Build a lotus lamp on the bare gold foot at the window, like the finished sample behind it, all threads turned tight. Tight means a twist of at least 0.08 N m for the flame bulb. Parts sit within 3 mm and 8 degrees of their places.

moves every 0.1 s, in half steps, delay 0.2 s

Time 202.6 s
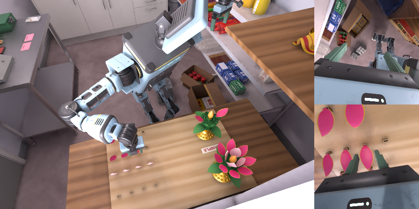C554 R460710326500600500596500526046e389657357 L584635493500600500425500434110e570609564

hold
hold
hold
hold
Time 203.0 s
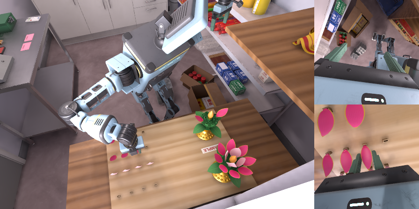C554 R460710326500600501596500526030e389657357 L584635493500600500425500434110e570609564

R500484497
R500468497
R503462497
R509462498
R532458502497500500500
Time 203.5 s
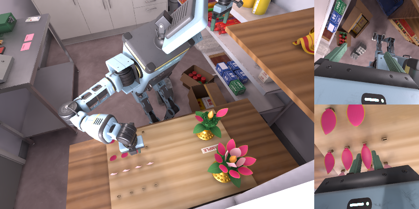C554 R460705326500600501596500527030e390656356 L584635493500600500425500434110e570609564

R559456506e545476466 Le501500502
R587452512497500500500
R604448514
R609450517497500500500
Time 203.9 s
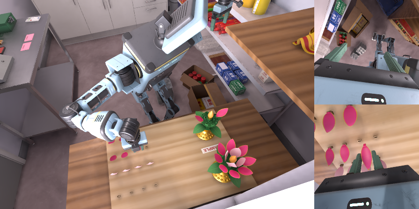C554 R469696327501600499596500526030e399651349 L583635493500600500425500434110e570609564

R612450518e601460460
R613454519497500500500e607458467
R613456519496500498500e605462477
R613458519e607464486
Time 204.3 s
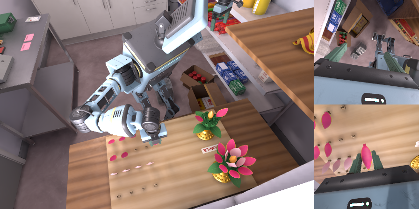C554 R494685330500600497596500526030e422643340 L584635493501600500425500434110e570609564

R616458520497500497500
R616460520496500498500
R616464520
R617466521497500500500
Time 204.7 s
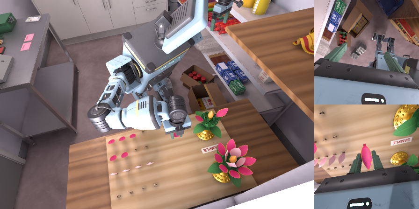C554 R519675335501600495597500526030e447636339 L584635493500600500425500434110e570609564

R616470522496500498500
R610478522e605476538
R602488521496500498500
R571504518
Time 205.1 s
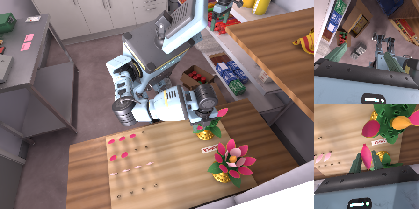C554 R545668339501600493597500526030e472630345 L584635493500600500425500434110e570609564

R538516513
R517514505
hold
hold
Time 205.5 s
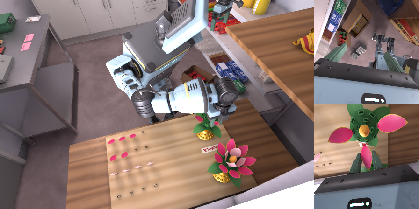C554 R558669343502600491597501526030e482630350 L584635493500600500425500434110e570609564

hold
hold
R500504500499500498500
R503508503
R503510503499502498500
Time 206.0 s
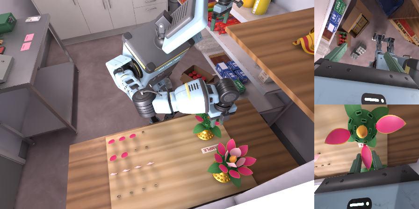C554 R559670343502600491597500526030e482631350 L584635493500600500425500434110e570609564

R503510503499502498500
R502510499
R502510496
R502510496
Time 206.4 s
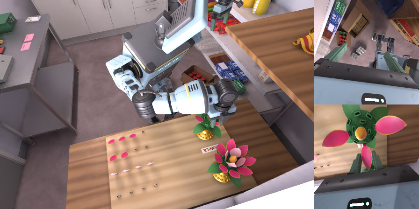C554 R559672343503599490597499525030e482632349 L584635493500600500425500434110e570609564

R502510499
R498510501
R497508500
R497506500
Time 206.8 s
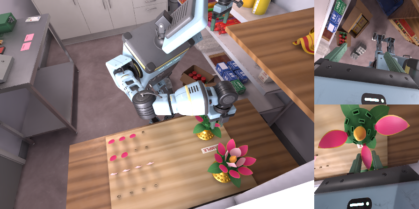C554 R559674343503599490597499525030e482633349 L584635493500600500425500434110e570609564

R497506500
hold
R500502500
hold
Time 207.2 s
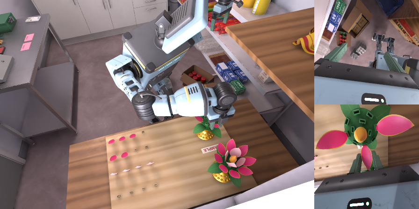C554 R559675343503599490597499525030e481633348 L584635493500600500425500434110e570609564

hold
R500500500500500500511
hold
hold
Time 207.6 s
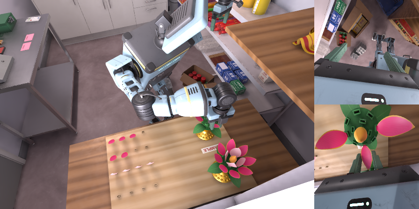C554 R559675343503599490597499525030e481633348 L584635493500600500425500434110e570609564

hold
hold
R498488501
R497472503
R484460505
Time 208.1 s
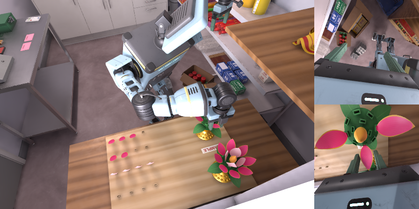C554 R559675343503599490597499525041e481633348 L584635493500600500425500434110e570609564

R464454506
R431462504503500500500
R400476506503500500506
R381492506503500500500
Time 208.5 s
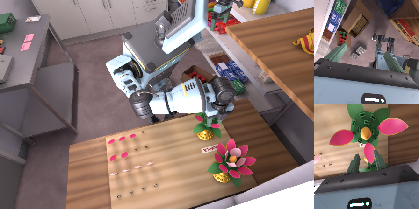C554 R553666344503599490597499525041e474629346 L584635493500600500425500434110e570609564

R379504505504500502500e386506474
R377516507e384514480
R377522507504500502500e385522488
R379526505505498503500e385530495
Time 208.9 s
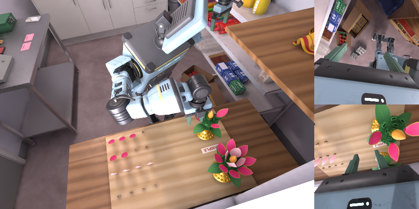C554 R528665345503600492597499525047e449631340 L584635493500600500425500434110e570609564

R377530504e383532504
R380536504504500502500
R381540506504500502500
R383544504505500503500
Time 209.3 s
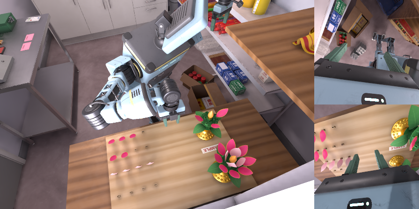C554 R501671347503600495597499526047e423638341 L584635493500600500425500434110e570609564

R386548505
R389552505503500503500
R391558505503498503500
R403564504504498502500
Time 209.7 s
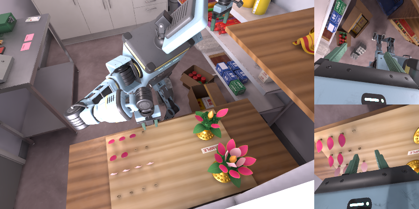C554 R476681348502600497597499526047e398649350 L584635493500600500425500434110e570609564

R420570503
R446562503501500502500
R472548500
R490528500
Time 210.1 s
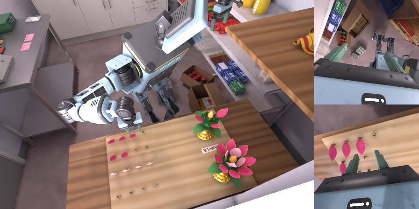C554 R456696349501600499596499527047e381657365 L584635493500600500425500434110e570609564

R497512500
hold
hold
hold
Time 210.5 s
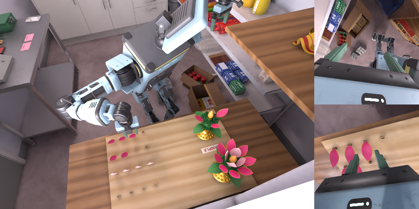C554 R453701349500600500596500527047e379658367 L584635493500600500425500434110e570609564

R503518500
R503536500501502502500
R501540502
R500534500
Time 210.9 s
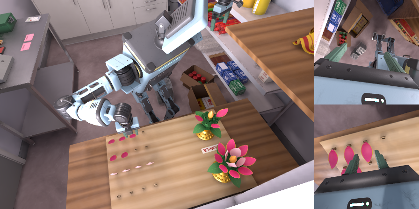C554 R453705349500600500597500526047e379658367 L584635493500600500425500434110e570609564

R500520500e498508504
hold
R500500500
hold
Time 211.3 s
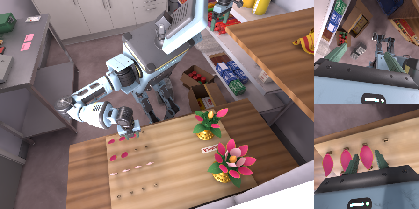C554 R453710349499600500597500526047e379659367 L584635493500600500425500434110e570610563

R500500500500500500481
hold
hold
hold
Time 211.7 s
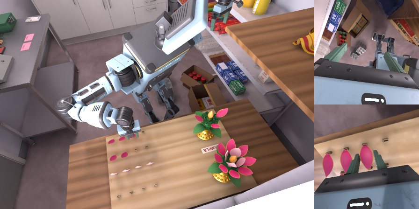C554 R453710349500600500597500526035e379659367 L584635493500600500425500434110e570610563

hold
hold
R500484500
R500468497
R503462495500504500500
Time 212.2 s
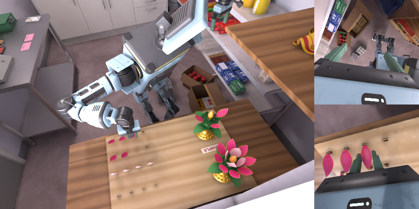C554 R453709349499600500597501526030e379659367 L584635493500600500425500434110e570610563

R512460493500512500500
R539458484500534500500
R568458476499560498500
R586458479497576500500e580466428
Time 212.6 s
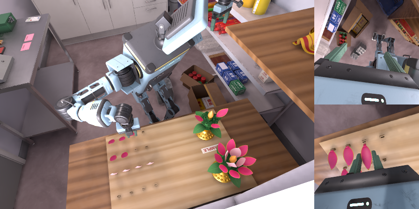C554 R455701348500600500598500518030e383657362 L584635493500600500425500434110e570610563

R595456487497582500500e588456431 Le503494503
R598458498497586500500e593454440
R597460509497586500500e598456449
R596458520498586501500e601448460
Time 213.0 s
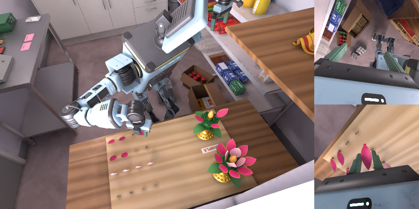C554 R475691344499600499592500462030e403649347 L584635493500600500425500434110e570609564

R595458529498590501500e604444470
R594460537498592501500
R595464544498592501500
R596464549498592501500
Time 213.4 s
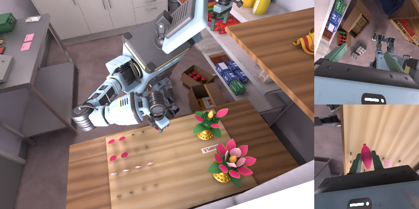C554 R496682349496600499549501413030e426637340 L584635493501600500425500434110e570609564

R598464552498596501500e606446510
R604464555500602500500e607444521
R608466554501604502500e606448530
R608468551501604502500
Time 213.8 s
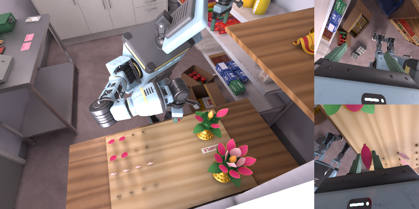C554 R518674360494600501479500402030e450626342 L584635493500600500425500434110e570609563

R608476544501602502500
R606486536503596500500
R584500522502574499500
R553514509500548500500
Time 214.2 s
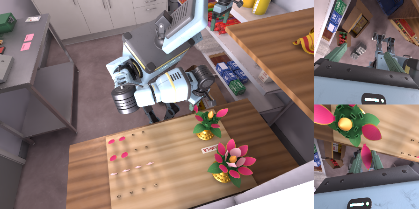C554 R542668370495600507416500445030e472618351 L584635493500600500425500434110e570609564

R526516500500526500500
R509508498502510499500
hold
R500500500
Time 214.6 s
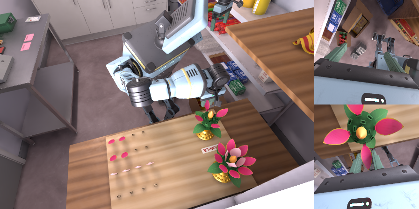C554 R553670372497600509403500475030e479618353 L584635493500600500425500434110e570609564

hold
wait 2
R499504498
R499508498498498501500
R497510500
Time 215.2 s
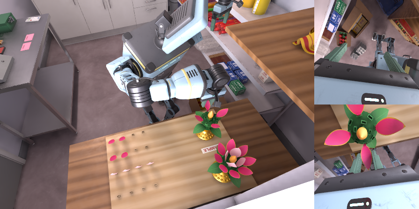C554 R553670372498600509403500475030e478619353 L584635493500600500425500434110e570609564

R498510504
R498510504
R500510503
R500510500
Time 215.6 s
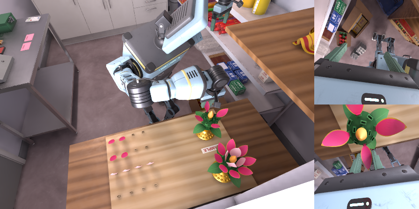C554 R552672372497600508403500474030e478619353 L584635493500600500425500434110e570609564

R502510499
R504508499
R503508500
hold
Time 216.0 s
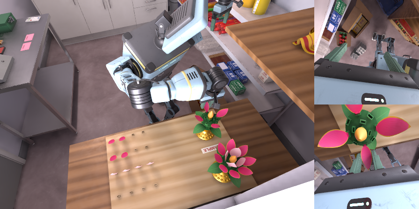C554 R552674372497600508403500474030e479620353 L584635493500600500425500434110e570609564

R500502500
hold
hold
hold
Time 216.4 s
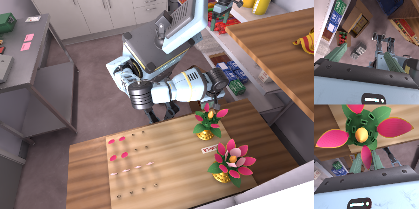C554 R553675373497600508403500474030e479621353 L584635493500600500425500434110e570609564

hold
hold
hold
hold
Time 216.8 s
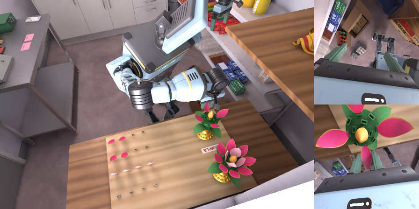C554 R553675373497600508403500474030e479621353 L584635493500600500425500434110e570609564

hold
hold
hold
R500500500500500500511
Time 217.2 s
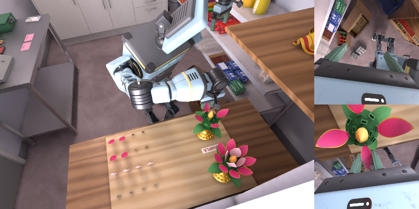C554 R553675373497600508403500474030e479621353 L584635493500600500425500434110e570609564

hold
hold
hold
hold
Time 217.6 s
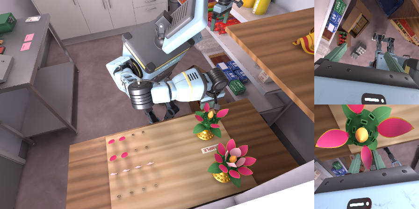C554 R553675373497600508403500474041e479621353 L584635493500600500425500434110e570609564

R500486497
R499470496500496500500
R480460488500480500500e480482501
R453458476500460500500
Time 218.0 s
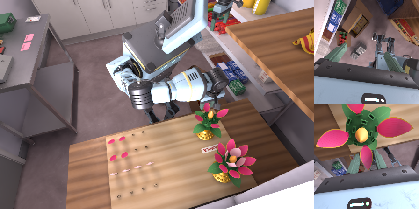C554 R553673372497600508404500474041e479619353 L584635493500600500425500434110e570609564

R421468459499436498500
R395486446499414498506
R383502440499404498500
R381514442499400498500e389534464
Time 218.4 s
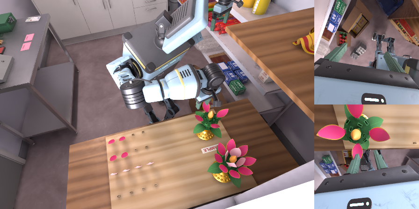C554 R540665366495600506420500440041e464620347 L584635493500600500425500434110e570609564

R382522443499400498500e386538474
R385526444499402498500e382546482
R386530445499404498500
R392532449500408500500
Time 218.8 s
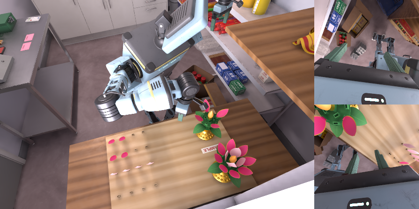C554 R514669353495600501483500402047e438629341 L584635493500600500425500434110e570609564

R396534450500412500500
R400534452502414499500
R404534454503416500500
R407536454503418500500
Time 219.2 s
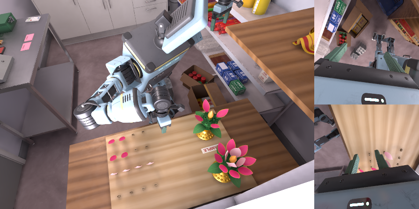C554 R490676342497600498549499413047e414641343 L584635493500600500425500434110e570609564

R409538458500420500500
R411540459500422500500
R411542459503424500500
R411548459503422500500
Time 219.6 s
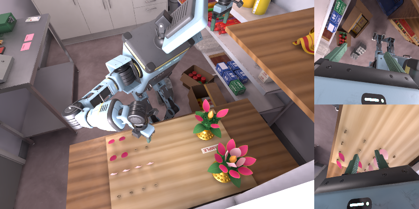C554 R469684332500600498590499457047e395651352 L584635493500600500425500434110e570609564

R412554458501422502500
R430552467501438502500
R457544481501460502500
R480530491498478501500
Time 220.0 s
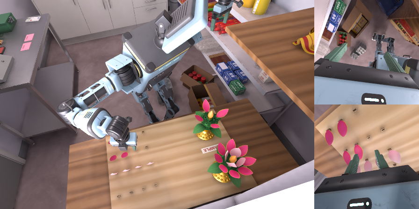C554 R450695323500600500599500512047e384656362 L584635493500600500425500434110e570609564

R495514497
R499504498500498500500
hold
hold
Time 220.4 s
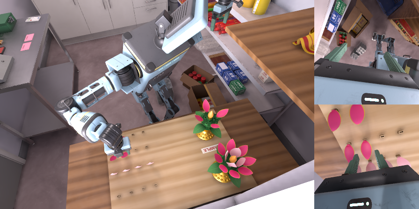C554 R445701321500600500596500527047e382657364 L584635493500600500425500434110e570609564

R501502502
R501518502
R500534500
R497540500
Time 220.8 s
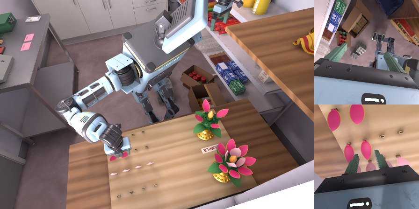C554 R445703321500600500596500527047e382657364 L584635493500600500425500434110e570609564

R498536501
R500520500
hold
hold
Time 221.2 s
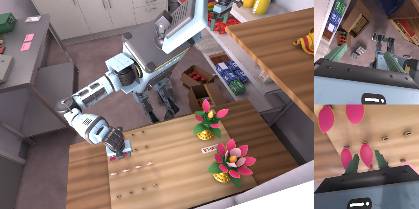C554 R445710321500600500596500527047e381657364 L584635493500600500425500434110e570609564

R500500500500500500480
hold
hold
hold
hold
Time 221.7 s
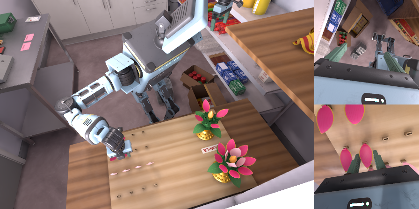C554 R445710321500600500596500527034e381657364 L584635493500600500425500434110e570609564

hold
hold
R502484499
R502468499
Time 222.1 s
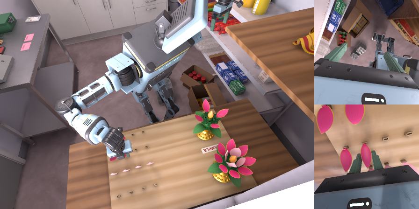C554 R445710321500600500596500527029e381657364 L584635493500600500425500434110e570609564

R503462497
R509460498
R534460504500494500500
R560458511498488501500
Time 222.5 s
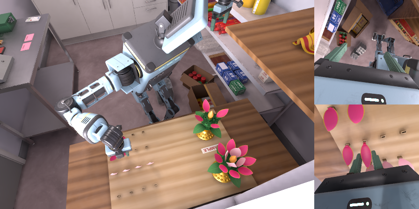C554 R446702321500600500596500527029e383657363 L584635493500600500425500434110e570609564

R586456518498484501500
R604452521499482498500
R610452522499482498500e580472443
R613454522497482500500e588466447 Le501498502
